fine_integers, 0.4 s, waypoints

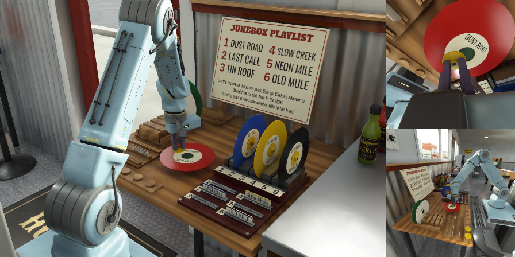R 507 185 72, -1 0 -100, 93 -37 0, 13. Base. Camera -249 -561 647, 67 60 -44, 65 -76 -3
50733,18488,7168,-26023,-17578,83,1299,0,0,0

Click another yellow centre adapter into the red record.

52552,16643,6490,-26041,-17610,57,0,2,-15,1
